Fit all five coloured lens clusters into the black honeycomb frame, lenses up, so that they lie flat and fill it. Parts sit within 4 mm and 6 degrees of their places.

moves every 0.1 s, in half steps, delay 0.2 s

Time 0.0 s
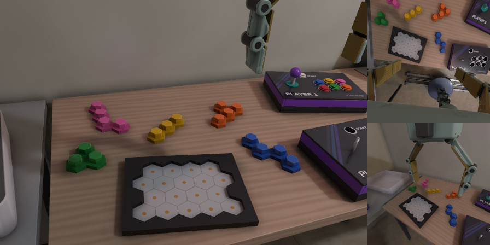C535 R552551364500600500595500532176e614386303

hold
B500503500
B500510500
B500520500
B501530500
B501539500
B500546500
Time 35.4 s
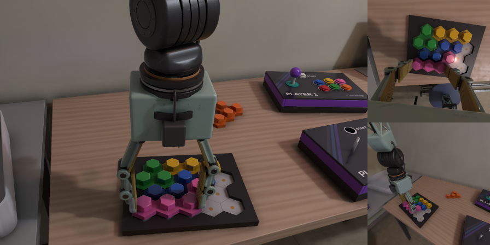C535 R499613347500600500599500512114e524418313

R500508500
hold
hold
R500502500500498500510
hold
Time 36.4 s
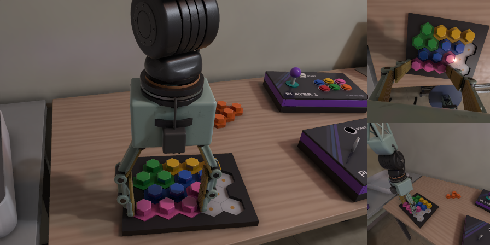C535 R499615346500600500599500512124e523419313

R501446505
R515434530500496500500
R528446560498490499507
R538468582498484499500
R543490592498480499500
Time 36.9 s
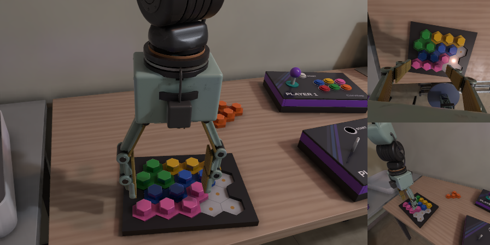C535 R502603353500600500599500516124e530411311

R545502598500480500500
R545502598502480501500
R545500598503478499500
R544502600503480499500
R545502598503480499500
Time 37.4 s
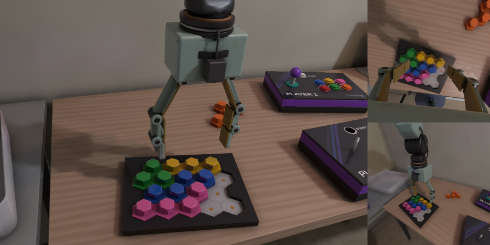C535 R514601379499600499593501536131e543417323

R545502598505480499500
R545502598505480499500
R545502598503480499500
R545502598503478499500
R543502597504478500500
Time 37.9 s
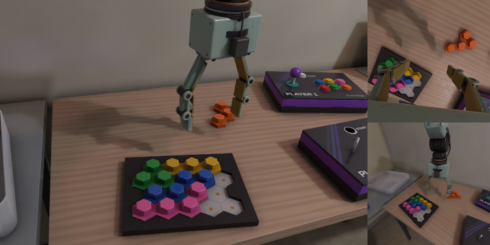C535 R526601406500600498585501553131e553427335

R545502598505480499500
R544508595505480499500
R535520576504480500500
R523528553504482500500
R512528528505486499500
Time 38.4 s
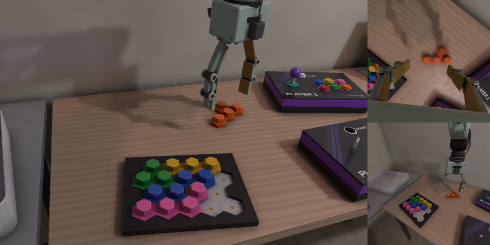C535 R538603431499600498572502569131e561441347

R502522508505490499500
R498510499
hold
hold
hold
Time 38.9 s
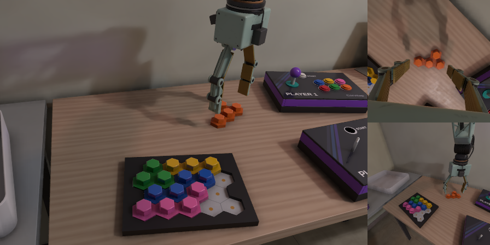C535 R539607435500600500566500575131e562445349

R501522503
R502542504
R502546504
R500530500
R499516502
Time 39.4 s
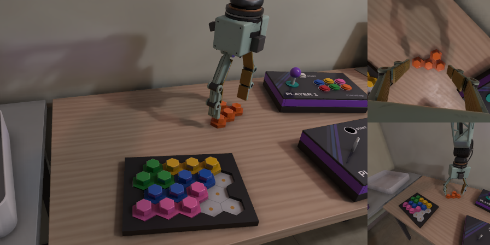C535 R540614435500600500566500575131e561450351

R499510502500500500478
R500504500
hold
R500502500
R500502500
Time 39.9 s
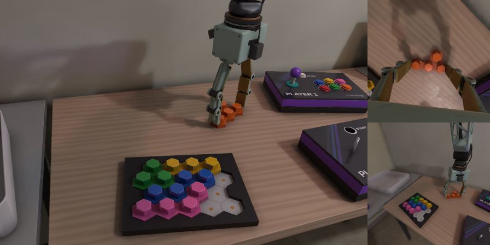C535 R539617435500600500566500575114e561451352

hold
R500502500500500500493
R500502500500500500504
hold
hold
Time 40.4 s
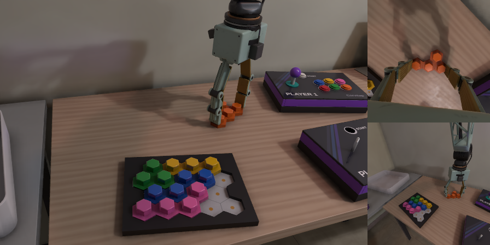C535 R539617435500600500566500575114e561451352

hold
hold
R500474500
R499448495500504500500
R496438479500520500500
R493452461500538500500
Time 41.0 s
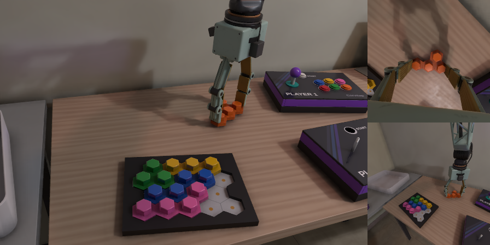C535 R539611435500600500567500574114e562447350

R488470445498556499500
R486484432497568501500
R487496430497574501500
R487498430497574501500
R486498432496574500500
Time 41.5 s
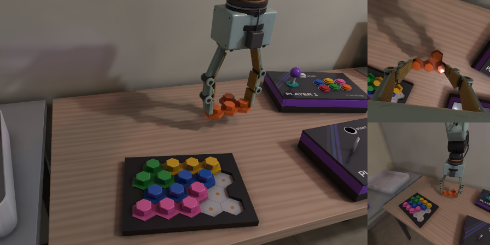C535 R536604420500600502596500527114e559432341

R485500431496574500500
R487502430496574500500
R487500430497574501500
R486500429497574501500
R486500429497574501500
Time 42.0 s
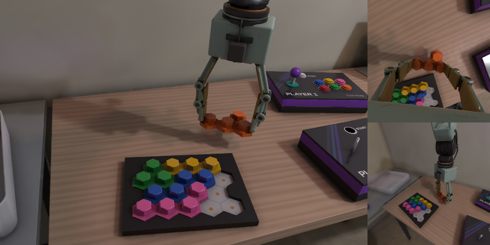C535 R533604401500600501590501457114e555424334

R487498430497574501500
R487500430496574500500
R487500430496574500500
R487500430497574501500
R486500432497572501500
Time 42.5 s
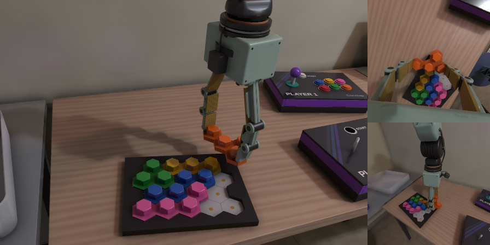C535 R529604381500600501539501408114e551416326

R485500434497570501500
R487506435496570500500
R489512436497570501500
R490526453497548501500
R495534474497522501500
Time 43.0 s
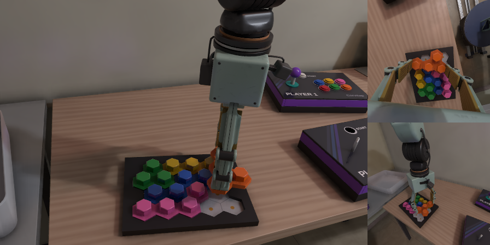C535 R525605363500600501471501404114e545412320

R499532490
R499520497
R500508500
hold
hold
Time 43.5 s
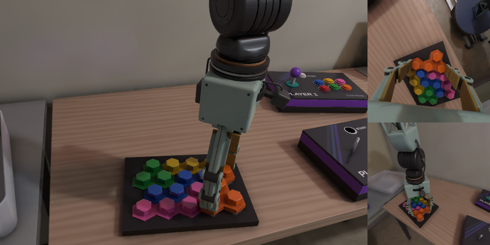C535 R525612359500600500462500407114e543416323

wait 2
R502500501
R502500504500502500500
R502500504
R502498501
R500502500
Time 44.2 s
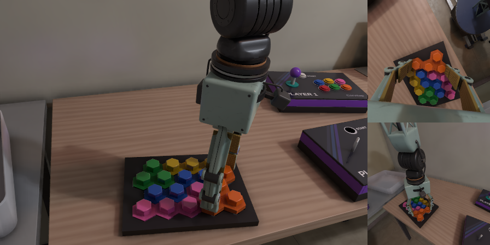C535 R525612359500600500461500408114e543416323

R500508500
R500512500
R500510500
R500508500
R500506500
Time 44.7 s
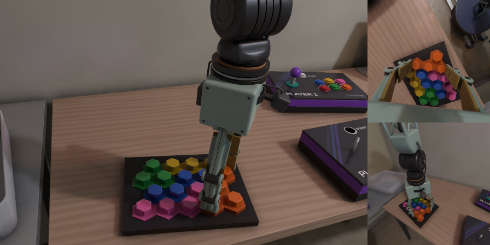C535 R525614359500600500461500408114e543418324

hold
hold
R500500500500500500510
R500500500500500500509
hold
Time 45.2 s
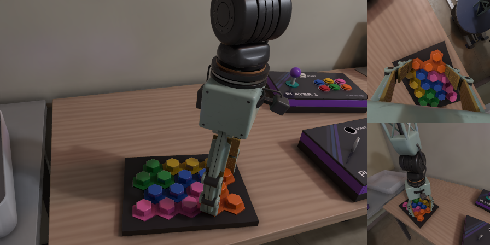C535 R525615359500600500461500408114e542418324

hold
hold
hold
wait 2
R500474500
R500444500
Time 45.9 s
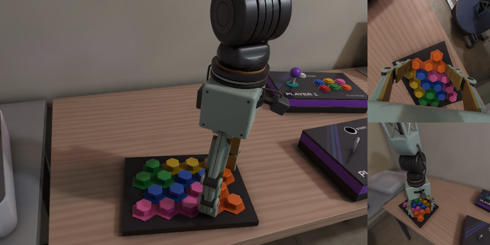C535 R525615359500600500461500408123e542418324

R501416498
R500404500500500500540
R500396500498500499540
R500400500498500499540
R499422502498500499540
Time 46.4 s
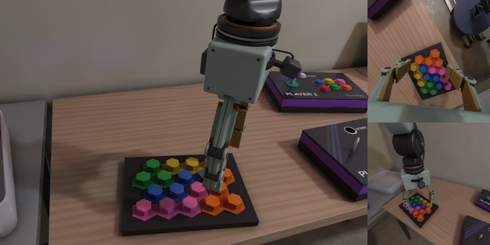C535 R525592359500600501461501408124e549402311

R500448500498500499540
R499476502
hold
hold
hold
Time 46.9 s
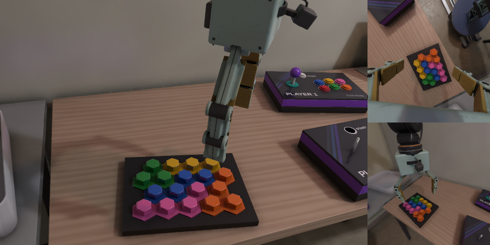C535 R525579359500600501461500408165e552394304

hold
hold
hold
hold
hold
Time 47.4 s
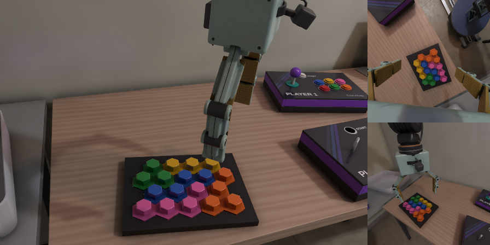C535 R525580359500600500461500408176e552394304

hold
hold
hold
hold
hold
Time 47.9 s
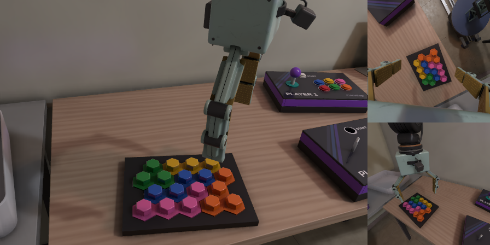C535 R525580359500600500461500408176e552394304

done
